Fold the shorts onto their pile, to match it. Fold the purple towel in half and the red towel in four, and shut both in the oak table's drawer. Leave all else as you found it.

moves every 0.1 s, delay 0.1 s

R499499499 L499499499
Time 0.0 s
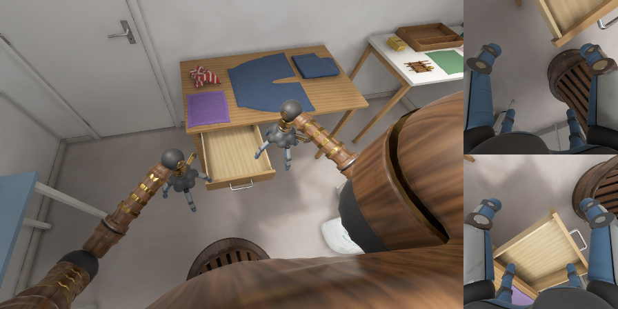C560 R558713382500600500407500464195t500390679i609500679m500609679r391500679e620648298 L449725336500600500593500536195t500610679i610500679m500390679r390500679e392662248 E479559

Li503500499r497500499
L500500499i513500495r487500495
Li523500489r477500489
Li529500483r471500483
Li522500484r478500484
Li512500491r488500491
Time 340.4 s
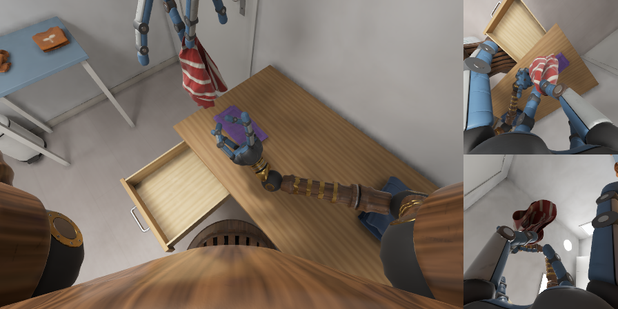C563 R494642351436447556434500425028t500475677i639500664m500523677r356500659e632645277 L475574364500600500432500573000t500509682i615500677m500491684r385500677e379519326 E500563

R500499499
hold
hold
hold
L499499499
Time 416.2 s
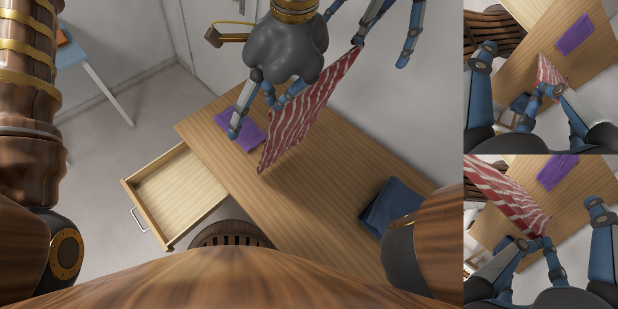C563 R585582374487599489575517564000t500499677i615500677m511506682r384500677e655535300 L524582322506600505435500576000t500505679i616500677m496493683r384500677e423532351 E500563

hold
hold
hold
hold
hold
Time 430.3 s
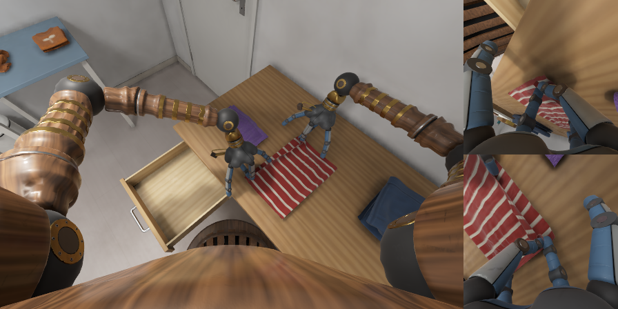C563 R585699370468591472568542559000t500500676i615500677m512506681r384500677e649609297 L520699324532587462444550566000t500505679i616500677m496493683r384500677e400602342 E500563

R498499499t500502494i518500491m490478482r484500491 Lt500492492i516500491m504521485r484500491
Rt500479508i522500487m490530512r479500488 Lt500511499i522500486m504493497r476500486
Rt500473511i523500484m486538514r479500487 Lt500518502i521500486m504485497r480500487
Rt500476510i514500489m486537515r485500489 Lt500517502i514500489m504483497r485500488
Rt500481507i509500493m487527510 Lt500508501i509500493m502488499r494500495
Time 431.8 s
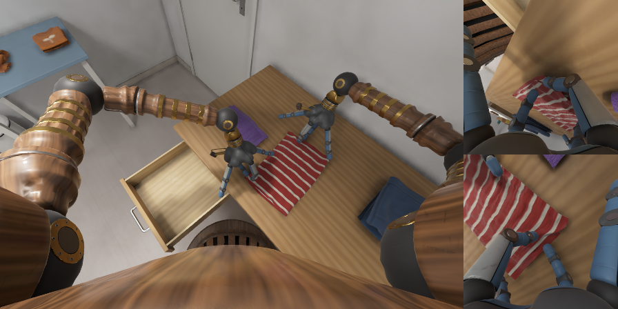C563 R584699371468591472568542559022t500479679i646500657m500521679r356500660e649610298 L520699325532586462444550566022t500521679i646500657m500479679r357500660e400601342 E500563

R497499500 L498499500
R497499501t500499500m500501500 L497499501t500501500m500499500r497500497
R497497502 L496498502
R496495504 L495497503
R495494505 L495496504r497500497
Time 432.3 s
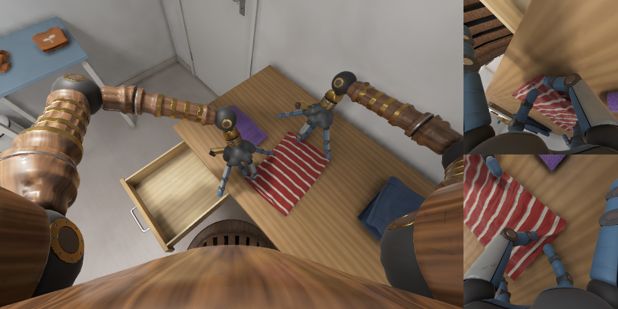C563 R582698372468591472568542559024t500478679i646500657m500522679r356500660e648610299 L518699326533586462444550566023t500522679i646500657m500479679r359500662e399601342 E500563

R494494506 L494495505t500501500m500499500
R496491506t500498500m500502500 L494493504t500502500m500498500r497500497
R498488505 L494490503r497500497
R499485504 L494486503r497500497
R499483505 L494483504r494500494e494489501
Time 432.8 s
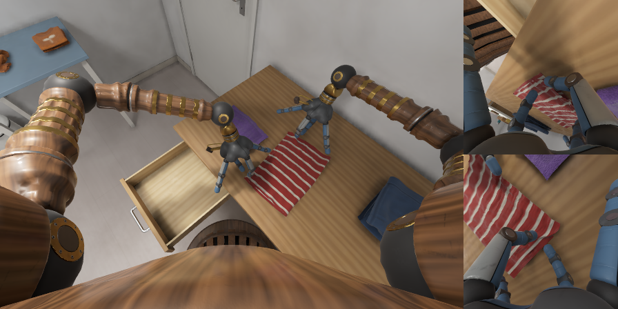C563 R581694375468591472568542559027t500477679i646500657m500523679r356500660e647608302 L516695328532587462444550566027t500524679i646500657m500477679r361500664e396599341 E500563

R499483505 L493484504e494489501
R499485505 L493486504e494492500
R499488504 L495489502e496495500
R500490503 L496491501
R500494501 L498495500
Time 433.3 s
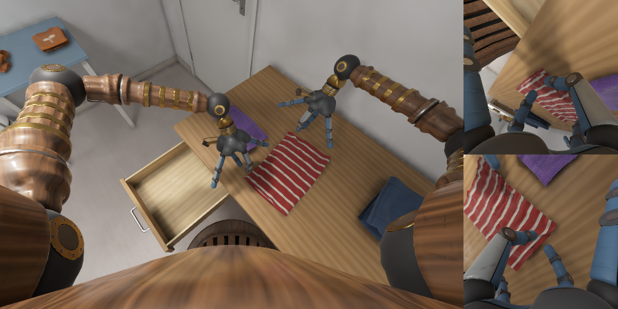C563 R581686378468591472568542559028t500476679i646500657m500524679r356500660e647604304 L513687330533587462444550566027t500524679i646500657m500476679r360500663e393593341 E500563

L499498500
hold
hold
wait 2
R501499493501500498500t500497500m500503500e503496498
R504499486503499497500t500491500m500509500e508495492
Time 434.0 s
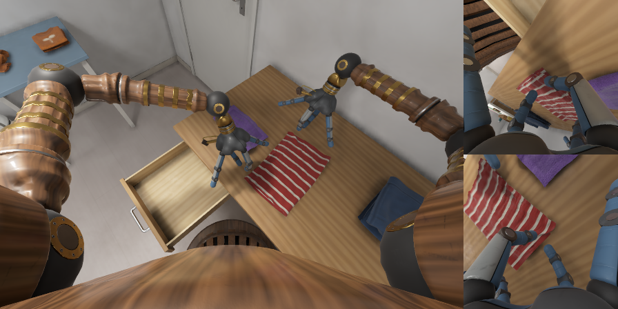C563 R581686378468591472569542559028t500476679i646500657m500524679r356500660e647604304 L513687331532587462444550566027t500524679i646500657m500476679r360500663e392593341 E500563

R507498480504499496500e512496484
R510499475505499495500e514496479
R511500473507498494500
R511501471507498493500
R511501471507498492500
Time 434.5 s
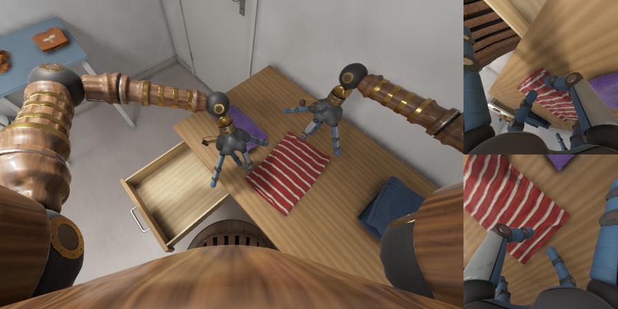C563 R587686366478596481570529565045t500468679i646500657m500532679r356500660e655601293 L513687331533587462444550566027t500524679i646500657m500476679r360500663e392593341 E500563

R511502472507498492500t500499500m500501500
R510503472506498493500e512493477
R510506472506497493500
R509512473506497493500
R508518475505498494500
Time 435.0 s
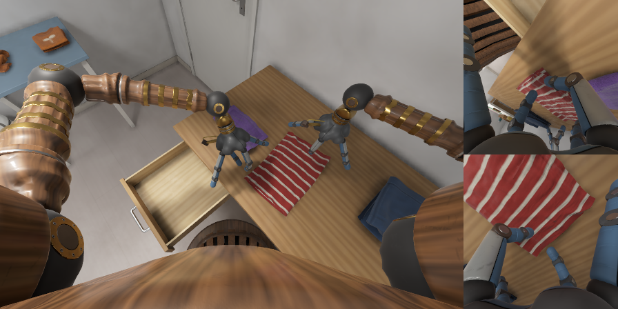C563 R594689352492600494570510571047t500467679i646500657m500533679r356500660e663598278 L513687331533586462444550566027t500524679i646500657m500476679r360500663e392593341 E500563

R507520480504499495500
R505519486503499495500
R503516492502499497500e499505497
R502513496e499503500
R501507498
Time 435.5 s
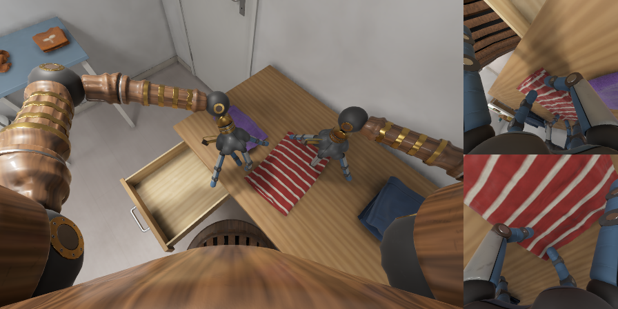C563 R597700345500600500569500572047t500467679i646500657m500533679r356500660e664601270 L512687331533587462444550566027t500524679i646500657m500476679r360500663e392593342 E500563

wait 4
R499499499
R499500499
hold
hold
hold
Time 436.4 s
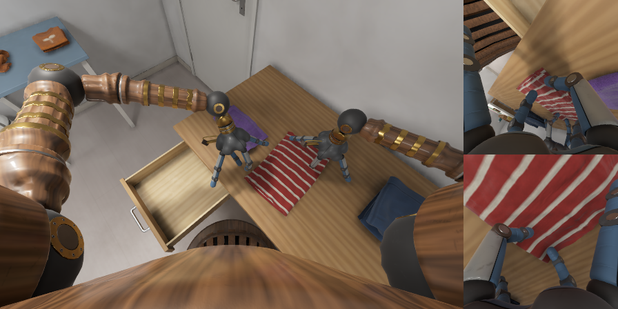C563 R597701344500600500569500572047t500467679i646500657m500533679r356500660e664601269 L512687331532587462444550566027t500524679i646500657m500476679r360500663e392593342 E500563

R499500499
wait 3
R500499499
R501500498
R502500496
R503499495
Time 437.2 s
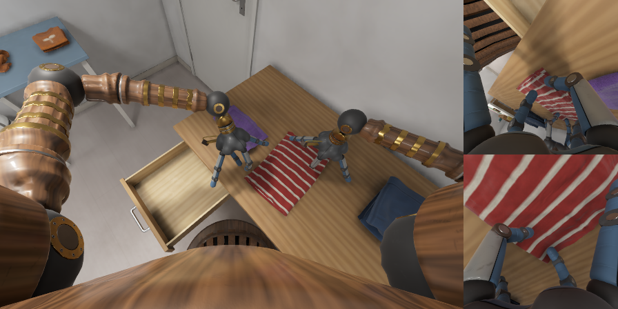C563 R598702344500600500569500572047t500467679i646500657m500533679r356500660e664602269 L513687331532587462444550566027t500524679i646500657m500476679r360500663e392593341 E500563

R505499494
R506500492
R506500492
R506500492
R507501492
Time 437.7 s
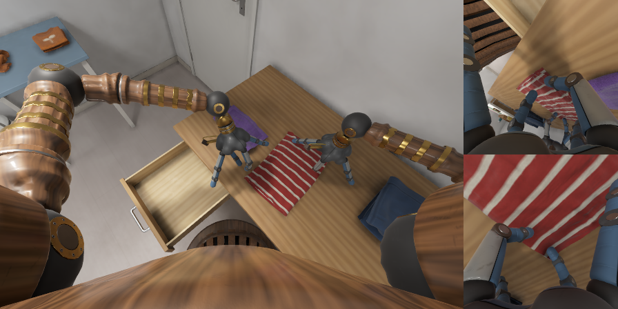C563 R601702341500600500569500573047t500467679i646500657m500533679r356500660e665601265 L512687331532587462444550566027t500524679i646500657m500476679r360500663e392593342 E500563

R507501492
R506501492m500501500
R505501493
R504501494
R503501496
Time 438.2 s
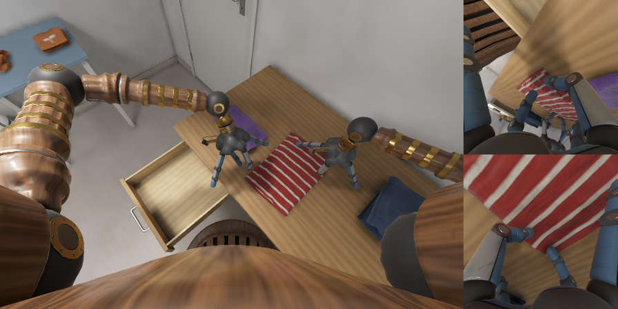C563 R605702337500600500569500572046t500467679i646500657m501532678r356500660e667600260 L513687331533587462444550566027t500524679i646500657m500476679r360500663e392593342 E500563

R502501497t500499500m498503501
hold
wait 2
Rm498504501
R501501497t500499500
R502501496m498504502
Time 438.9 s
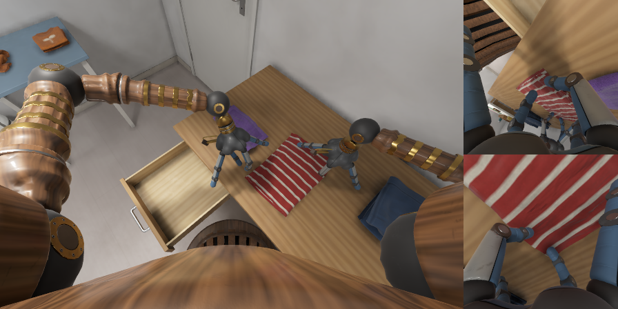C563 R606703336500600500569500573046t500467679i646500657m500533678r356500660e667599258 L513687331533587462444550566027t500524679i646500657m500476679r360500663e392593342 E500563

R504501495
R505501494t500502500m500499500r498500498
R505501493t500506498i497500503m500492497r501500501
R504501494t500509496i492500507m500488495r505500504
R503500496t500506498i491500507m500491497r508500507
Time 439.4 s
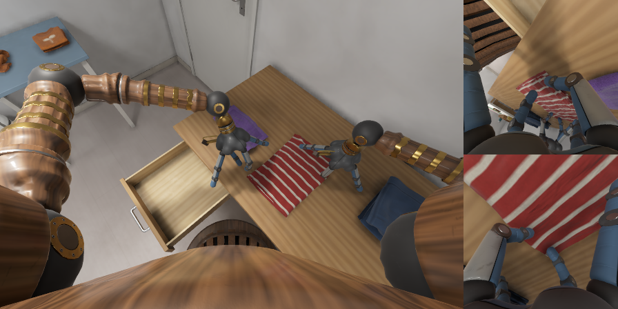C563 R608703334500600500569500572043t500469678i646500658m500531677r357500661e668598255 L513687331533587462444550566027t500524679i646500657m500476679r360500663e392593342 E500563

R502499497t500501500i491500507m500498500r509500507
Ri492500506m500503502r508500506
Rt500498501i493500505m500504502r504500503
Rt500498502i497500502m500504502r499500499
Ri501500499r496500497
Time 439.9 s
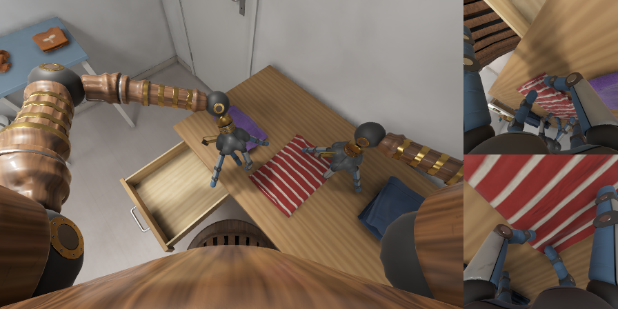C563 R609703333500600500569500572033t500473677i632500669m500526676r368500669e668598254 L512687331532587462444550566027t500524679i646500657m500476679r360500663e392593342 E500563

Ri503500497m500503501r495500496
Ri503500497m500502501 Lt500502500m500498500
R499499499t500498500i505500497m500502501r497500497 L501498500500498501500t500504500m500496500
R499497499t500497501i509500494m500503502r494500495 L503497501500495502500
R500495499t500497501i510500492r491500493 L506495502500492504500
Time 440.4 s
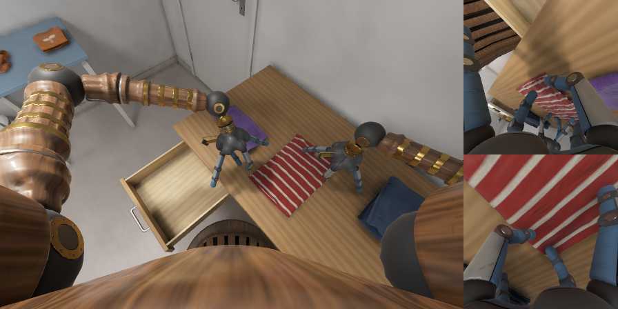C563 R609703333500600500569500572037t500472678i635500666m500528677r363500665e668598254 L513687331532587462442550565031t500526679i646500657m500475679r360500663e392592342 E500563

R500493499t500498501i507500494r492500494 L508494502500490506500
R499492499i504500496m500501500 L510493503500488507500
R498492498i504500496m500501500 L511493504500487508500e518487511
R498492498 L512494504500486508500e521485512
R499493498i505500496 L512495505500486508500
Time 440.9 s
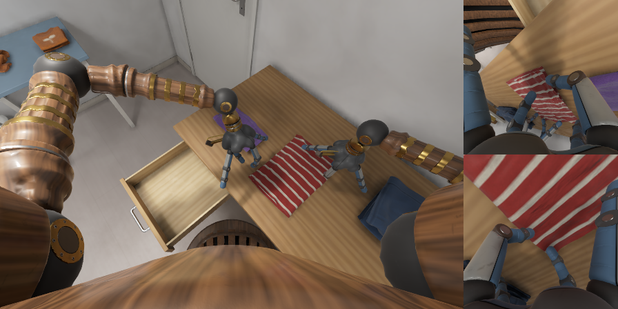C563 R609700333500600500569500572043t500469679i643500660m500531679r355500659e668596253 L518684334529590468425542551035t500528679i646500657m500473679r360500663e399587346 E500563

R499493498 L512496504500486508500
R499493498i503500497 L512496504500486508500t500502500m500498500
R498494498500499499500 L512498504500486508500t500504500m500496500
R498494498 L513499504500485507500m500496500
R497494497500499500500 L513500503501484505500e520494506
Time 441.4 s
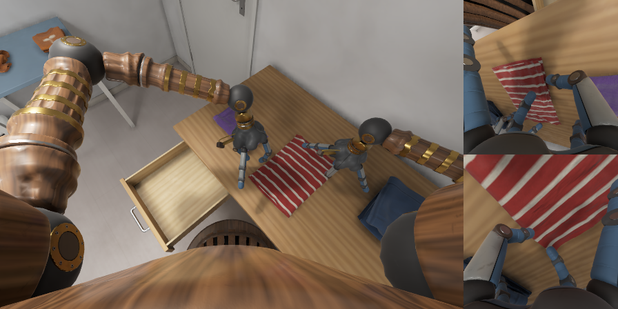C563 R609696332500600500569500573043t500469679i646500657m500531679r355500659e669594253 L524682337522594475409529528039t500529679i646500657m500471679r360500663e410582351 E500563

R496495495 L513500504502485505500
R495495494500499500500 L513500503501485505500
R494495493 L513501503501485505500
R493495492500499500500 L514502503501485505500
R492495492500499500500 L514502504501484505500e524497504
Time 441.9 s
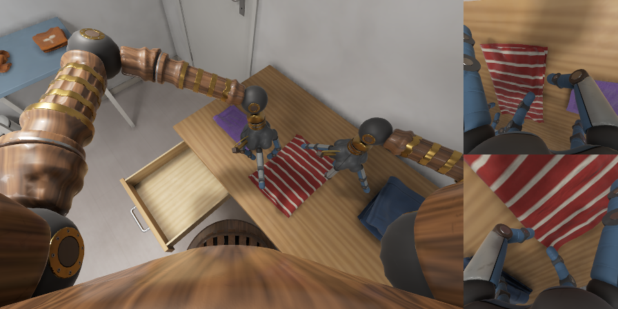C563 R607694330500600500567500574043t500469679i646500657m500531679r355500659e669593252 L532683339519597482402519500043t500531679i646500657m500468679r360500663e421580354 E500563

R492496491500499500500 L514502504502484506500
R492496490500499500500 L514502504502485506500
R491496490500499500500 L514502503501485505500
R490497490 L514503503501485505500
R490498490500499500500e500499502 L514504504501485505500
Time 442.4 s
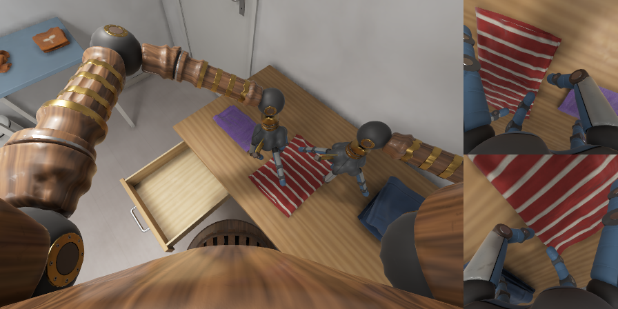C563 R603692325500600500566500575043t500469679i646500657m500531679r355500659e669593250 L540685342512599488405508470043t500531679i646500657m500468679r360500663e434579356 E500563

R490498490 L515504504502485505500
R489499489500499500500 L515504504502485505500e527501499
R489500488500498500500 L515505505502484504500e526499499
R487501488 L514508505503484503500e525503498
R485503487500499500500 L514511505504485503500
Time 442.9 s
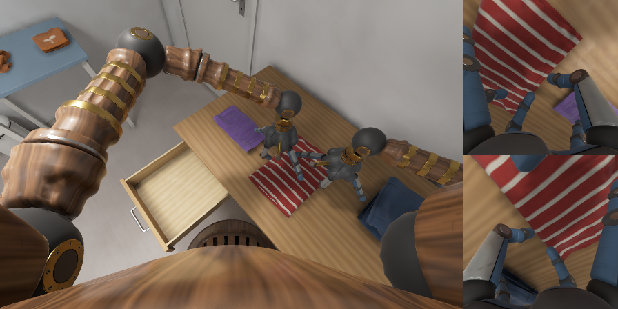C563 R597692320501600500564499577043t500469679i646500657m500531679r355500659e669594250 L549688345505600493418501443043t500531679i646500657m500468679r360500663e448580356 E500563

R484504487500498500500 L514511504503486503500
R485505488 L513511504503487503500
R485503489i501498499 L511509505503489502500
R483500490501496500500i504496496 L511507506502489503500
R484498492i505490496 L509504505501489504500i502488499
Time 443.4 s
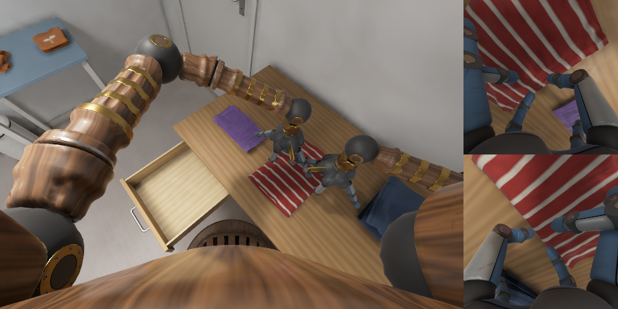C563 R592695314500600498567502574043t500469679i640509662m500531679r355500659e667598249 L554694347503600499431502428043t500531679i645510658m500468679r360500663e455583354 E500563

Ri507486494 L508502505i503485498
Ri509484494 Li503483498
Ri510483492 Li503482498
Ri511483491 L506501505500490508500i503482497
R487496495505492496500i512483489 L506501505500495508500i503482497
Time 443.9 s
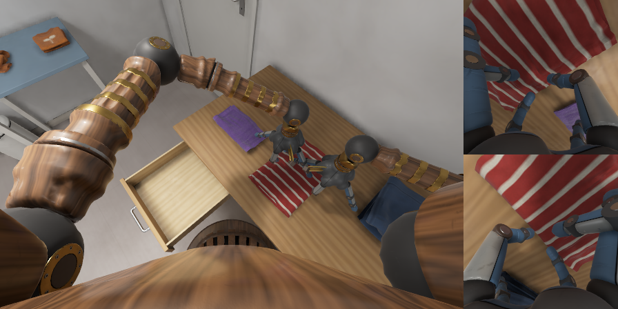C563 R591696314497600496570505571043t500469679i638509664m500531679r355500659e667600248 L556694348507600500431505428043t500531679i645510658m500468679r360500663e454584354 E500563

R487495495505498496500i513484489 L506502505500501508500i500481500e529497496
R489495495505502496500i514487487 L505502504500505508500i499485500
R491495497504503497500i513489487 L505502503501507508500i501486498
R493495499504504497500i511492488 L503502501502508508500
R494496500504505498500i510494488 L502503500502509506500i502492496
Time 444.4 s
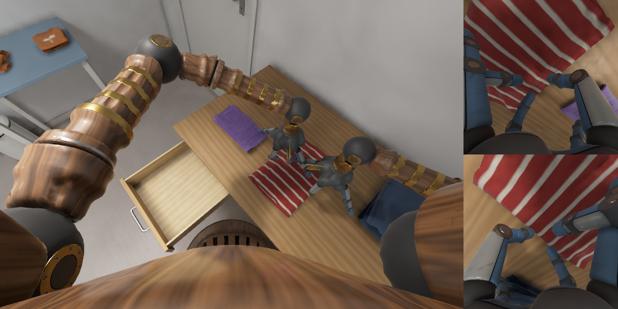C563 R590695312498600496579504561043t500469679i647496656m500531679r355500659e666604246 L557694349506600499419504441043t500531679i642494661m500468679r360500663e456583354 E500563

R496497500503505498500i507495492 L501502499502508505500i502498497e518496497
R499498499502504498500i503498497 L499500499501506504500i508502491
R499498499502502499500i498503502 L499498499501503502500i509507491
R499499499501501500500i492507509 Li507508494
Ri494508507 L499499499500500501500i503509498
